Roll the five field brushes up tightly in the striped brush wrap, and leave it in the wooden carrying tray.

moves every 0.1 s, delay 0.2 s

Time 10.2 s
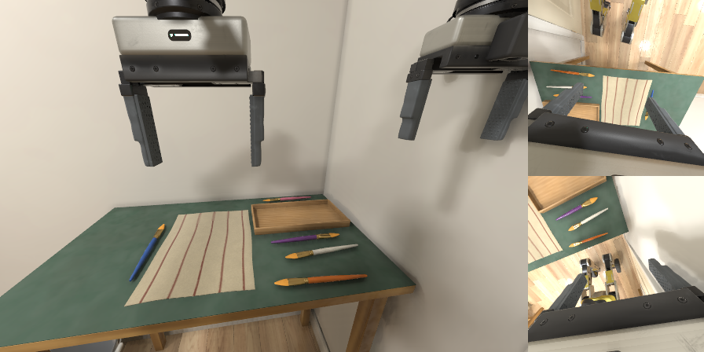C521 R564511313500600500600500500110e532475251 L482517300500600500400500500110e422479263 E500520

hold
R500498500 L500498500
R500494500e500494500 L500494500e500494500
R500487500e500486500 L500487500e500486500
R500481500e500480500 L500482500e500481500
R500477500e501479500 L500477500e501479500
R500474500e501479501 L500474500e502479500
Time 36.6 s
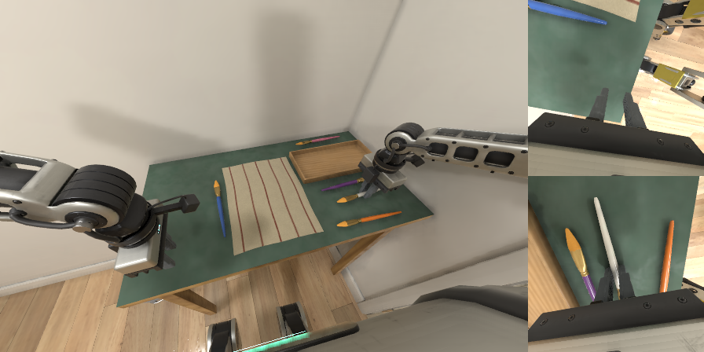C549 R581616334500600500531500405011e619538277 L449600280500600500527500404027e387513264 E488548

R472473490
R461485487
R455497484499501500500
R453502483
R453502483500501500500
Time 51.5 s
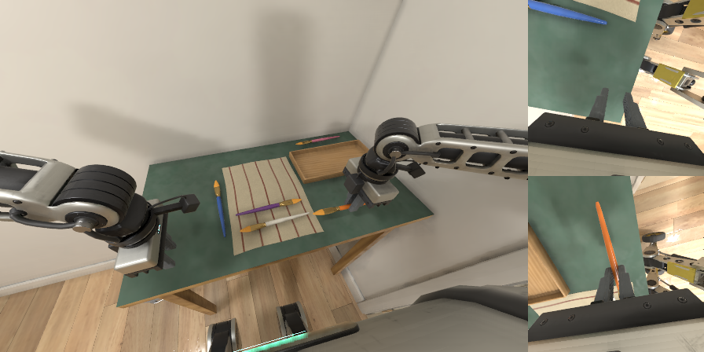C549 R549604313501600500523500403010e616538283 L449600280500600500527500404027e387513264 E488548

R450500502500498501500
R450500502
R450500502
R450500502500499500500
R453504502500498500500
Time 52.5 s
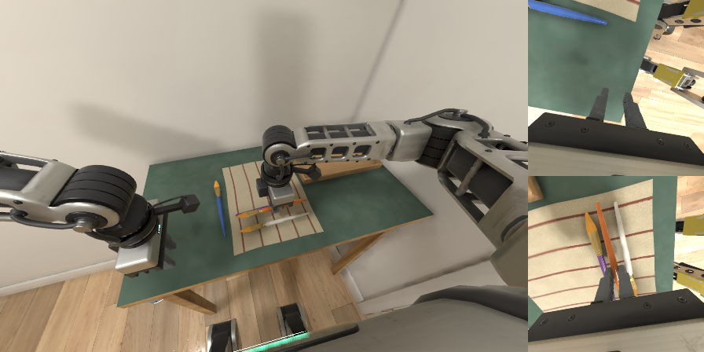C549 R505612315500600500527500404010e577550311 L449601280500600500527500404027e387513264 E488548

R500514500
R500506500
hold
hold
R501500500500500500510 L502500507500493500500
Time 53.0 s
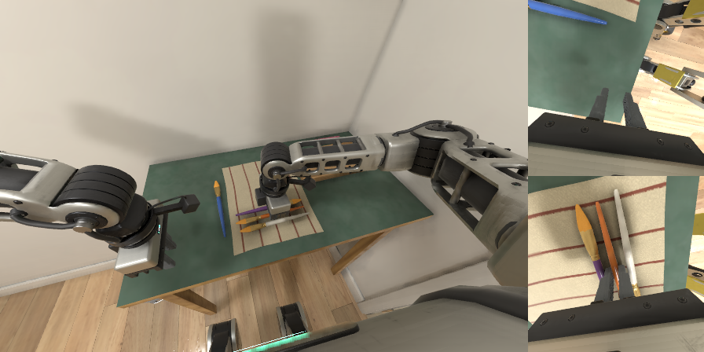C549 R505618315500600500527500404010e576553311 L449601280500600500527500404027e387513264 E488548

R501500500500500500507 L505500514500485500500
L506501516500482500500
R500497500 L506501516500482500500
R500484500 L506501516500482500500
R501469502 L506501516500482500500
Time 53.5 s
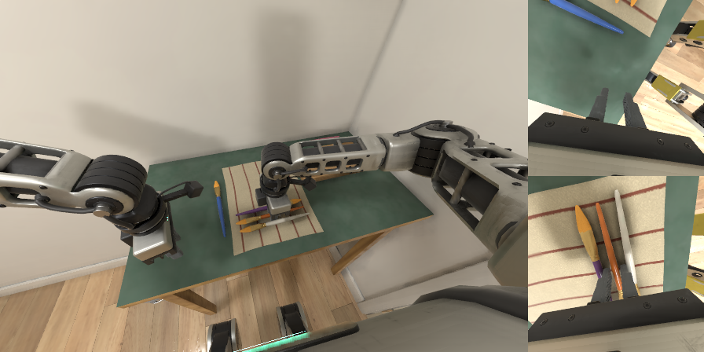C549 R505617315500600500527500404017e577553311 L452601288500600500553500415027e390514268 E488548

R506464512501500500500 L505500516500483500500
R513468524503500501500 L505500516500483500500
R519481536505500501500 L506501516500482500500e508498508
R523493543506499501500 L506501517501482500500
R525499546507499502500 L506500517501483500500
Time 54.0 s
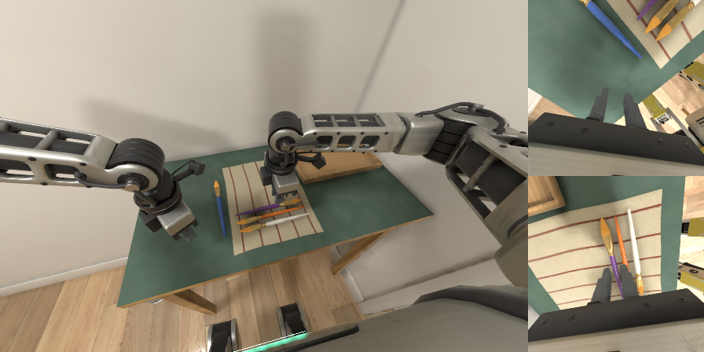C549 R511602327499600506527506404017e582545311 L455601296500600500578500437027e394514273 E488548

R525500546507499502500 L506500516500483500500
R525501546507500502500 L506500516500482500500
R525501547507500502500 L505501516500482500500
R525500546507499502500 L505501516500483500500
R524499546507499502500 L506501516500483500500
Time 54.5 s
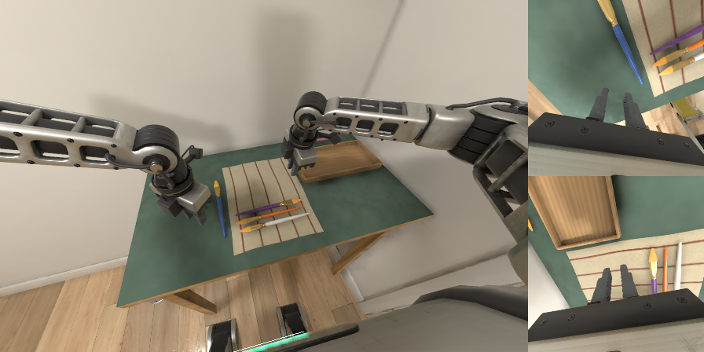C549 R524602350495598517527518406017e590543307 L458601304500600500593500464027e399515277 E488548

R524500546508500502500 L506500516500483500500
R525500546508500502500 L505500516501482500500
R525500546507499502500 L505501516501482500500e511499507
R524500546507499502500 L506501516500483500500
R524500546507500502500 L506500516500483500500
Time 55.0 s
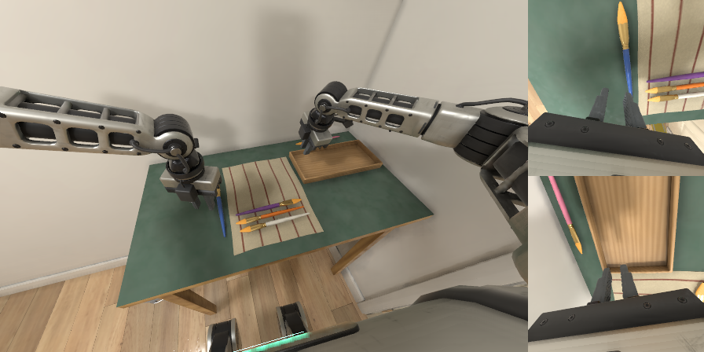C549 R539602378491595531528532410017e591543306 L461602314500600500600500500027e404516281 E488548

R524499545507500502500 L506501516500483500500
R522499542507499502500 L505501516500482500500
R520499539507499502500 L505501515500483500500
R517500534506500502500 L503500510501490500500
R513500527505500501500
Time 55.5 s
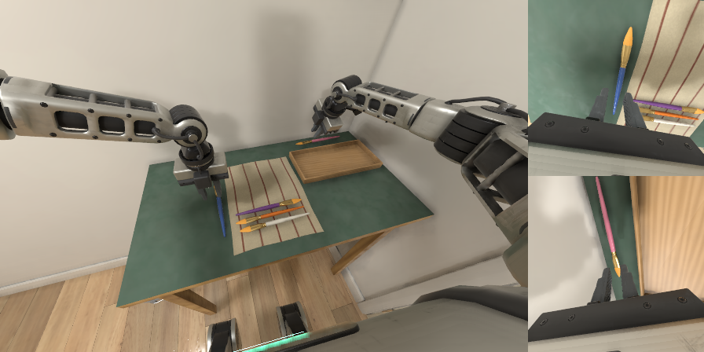C549 R551602399487590541527543414017e584545310 L464602322500600500596500529027e410518285 E488548

R507500515
hold
hold
hold
L503514498
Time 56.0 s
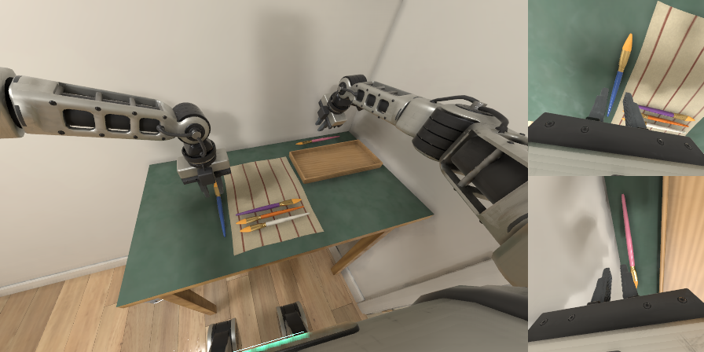C549 R554602406486588545527547416017e579545312 L464602323500600500595500532027e410517285 E488548

L505527496
L504531496
L503527498500501500500
L502521499
L500516500
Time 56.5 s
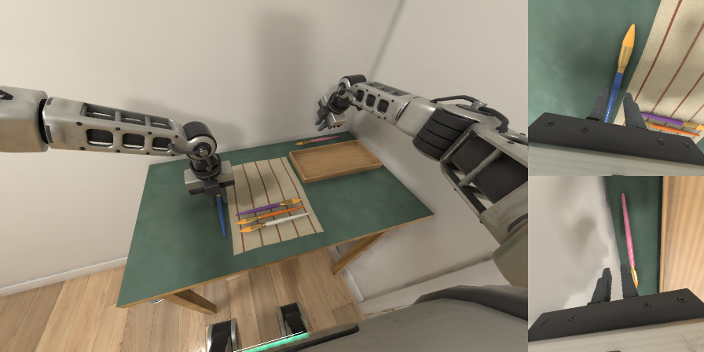C549 R554602406486588545527547416017e579545312 L466614322500600500595500531027e413524287 E488548

L500509501
L500503500
hold
hold
L500499500500500500472
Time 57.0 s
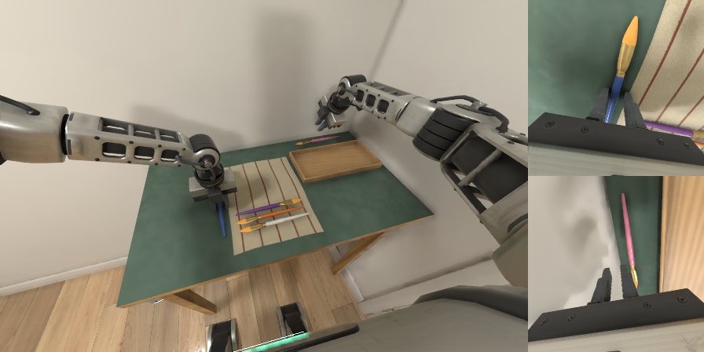C549 R554602406486588545527547416017e579545312 L466618322500600500595500531027e413527288 E488548

hold
hold
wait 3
L500498500
L500483500
L501469500500502500500
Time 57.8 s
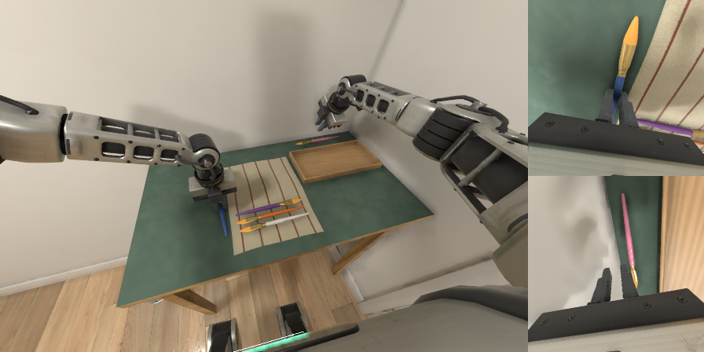C549 R554602406486588545527547416017e579545312 L466618321500600500595500531011e413527288 E488548

L507470498500508500500e501480498
L513479497499514500500
L515488496499517500500
L515494496500518500500
L515498496500518500500
